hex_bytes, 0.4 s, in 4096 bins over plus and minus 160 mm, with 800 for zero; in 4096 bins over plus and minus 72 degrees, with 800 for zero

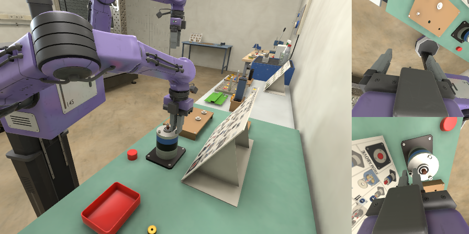R 25 348 578, 0 100 0, -88 0 48, 15. L 4 104 1008, 0 100 0, -17 0 -99, 94. Base. Camera 488, 3 46 89, 100 -7 0

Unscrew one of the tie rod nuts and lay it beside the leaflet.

8027FF7F77FE7FED4FD72800800800800800800000800800800
